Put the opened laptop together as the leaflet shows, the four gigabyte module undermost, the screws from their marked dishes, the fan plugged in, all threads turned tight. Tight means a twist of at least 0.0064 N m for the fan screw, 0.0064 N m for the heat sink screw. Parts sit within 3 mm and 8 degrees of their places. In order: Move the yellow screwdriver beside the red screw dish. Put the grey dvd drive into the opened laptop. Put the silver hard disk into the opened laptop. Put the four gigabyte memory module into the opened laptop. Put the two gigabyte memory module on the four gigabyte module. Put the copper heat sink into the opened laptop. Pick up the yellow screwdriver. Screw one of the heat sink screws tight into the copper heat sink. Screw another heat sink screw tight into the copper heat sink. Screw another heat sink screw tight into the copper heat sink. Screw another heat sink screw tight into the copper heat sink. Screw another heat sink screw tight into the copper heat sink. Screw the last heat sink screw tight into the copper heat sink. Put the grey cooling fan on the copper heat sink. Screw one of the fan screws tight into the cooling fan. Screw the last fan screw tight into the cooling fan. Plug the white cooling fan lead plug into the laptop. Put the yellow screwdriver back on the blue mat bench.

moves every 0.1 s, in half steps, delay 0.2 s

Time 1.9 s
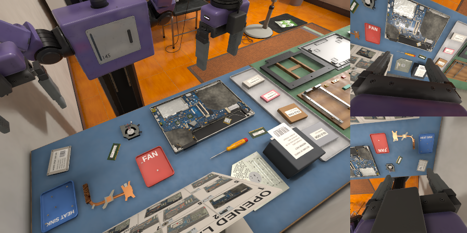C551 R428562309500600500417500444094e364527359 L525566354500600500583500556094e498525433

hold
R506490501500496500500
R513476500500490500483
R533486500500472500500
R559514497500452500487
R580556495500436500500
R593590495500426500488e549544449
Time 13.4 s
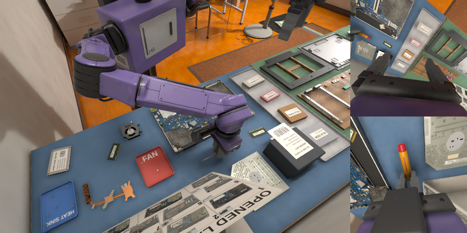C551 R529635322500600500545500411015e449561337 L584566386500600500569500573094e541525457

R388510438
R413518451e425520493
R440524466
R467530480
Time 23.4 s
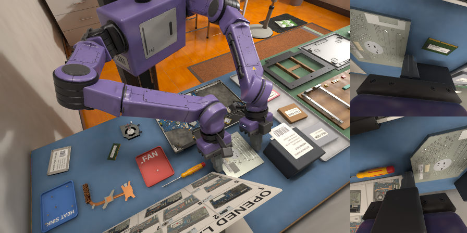C551 R530640311518591464589500545000e440566333 L566640329518591464589500546000e541566428

hold
R508500504
hold
hold
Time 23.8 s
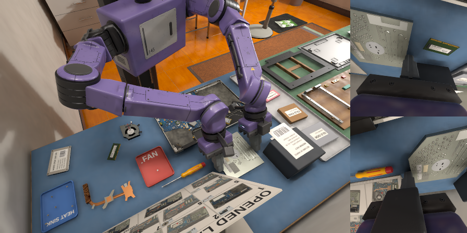C551 R531640311518591463589501545000e441566334 L565640329519591464589499546000e541567428

hold
R507482505502498499500 L492482499
R508466507502496499500 L490466503498498501500
R512452519500486497500 L489452524498488501500
R513446533502474496500 L484450551498476501500e504410530
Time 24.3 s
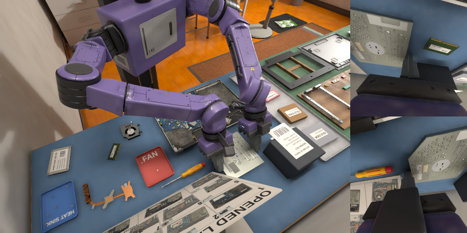C551 R531639311517591463589501545000e441566334 L565639329520591464589499546000e541567428

R517452545502464496500 L480454572498466504500e502396542
R521462552503458498500 L476464585498460504500e492396545
R525470554502456499500 L474472589498458504500e481402543
R525476557502454499500 L473480592500456503500e478414543
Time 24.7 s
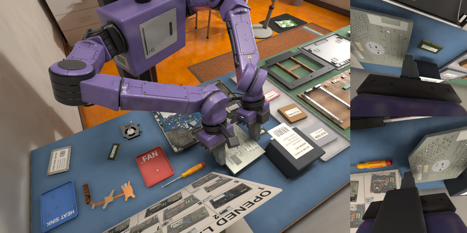C551 R532632315522591466583501556000e439563334 L564632336524591467583499556000e542555432

R527480560502454496500 L472482591500456503500e478424540
R527484563502454496500e492510496 L472484591500454503500e481436540
R527486563502454496500 L471486589498456504500e474440538
R526488566503454498500 L470488588500456503500e467446536
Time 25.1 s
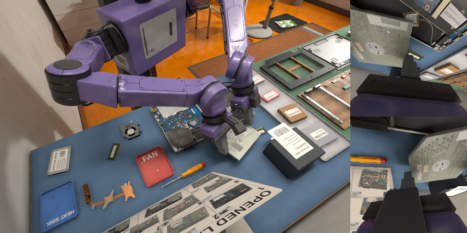C551 R535629322528592471568502573000e437563334 L561629350531591473568499574000e538541438

R528488567503454498500 L467490584498456504500e472450535
R527488570503454498500 L467490584500454503500e475456533
R529490572503454498500 L468492582497454502500e483462534
R528492575503454498500 L466492580498454501500e485466532
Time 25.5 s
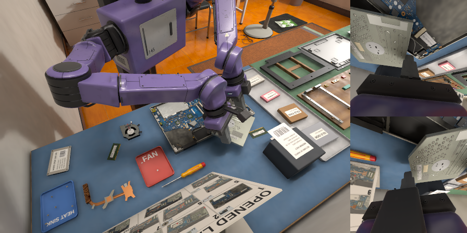C551 R538628330534592479549502587000e437564334 L557628364536591481549499587000e534532444

R527494576503454498500 L465492578498456501500e493470533
R526494579503454498500 L467492577498456501500e491472530
R526496579503454498500 L465494576497456502500e492474529
R526498581504454499500 L466496573497454502500e491476527
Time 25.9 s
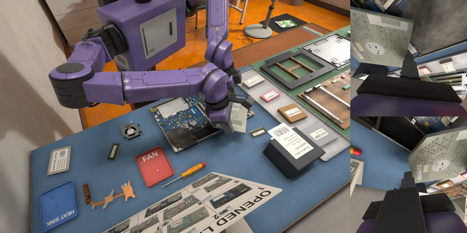C551 R542626340538592487528502596000e439565334 L553627377540591490527499596000e531526449

R527498583504454499500 L464498571497454502500e487478526
R526500584504454499500 L466498570497456500500e489482524
R524500585504454499500 L465498568497456500500e492484522
R524502588504454499500 L465500566497456500500e489484521
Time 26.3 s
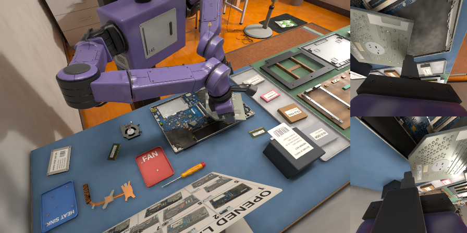C551 R546626351540592497505502600000e442566334 L548627389541591500504499600000e529522453

R521504591503454500500 L465502566497454500500
R521508591503454500500 L465504563497456500500
R519512592503452500500 L467510562497456500500
R516516592504454499500 L469514558497456500500
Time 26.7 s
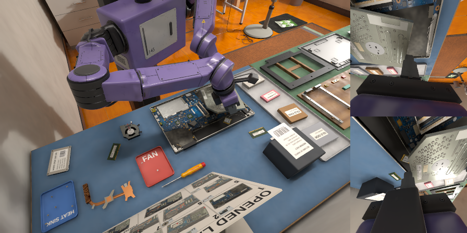C551 R550627362540592506482502598000e447568335 L542627400540591509481499598000e527520456

R513526581504460499500 L474524548497462500500
R509532567503470500500 L480530536497470500500e483502491
R506536546504480502500 L488532520497480500500e490508485
R501534530 L493530508e496510482
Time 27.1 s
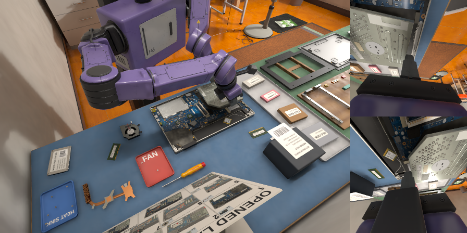C551 R553629374538591515460502592000e453570336 L537630410537591517460499592000e522518457

R499524518 L500522500
hold
hold
hold
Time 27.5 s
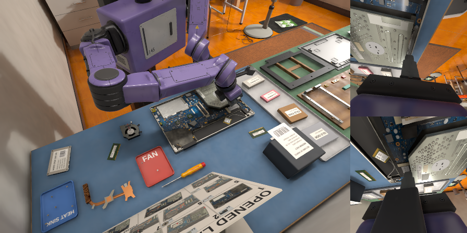C551 R554634378537591517455501589000e456572337 L536635412535591520454499589000e521520455

hold
R495504509 L501498494
R495506509503496500500 L499500493
R495508509 L499504493
R495508509 L499506493
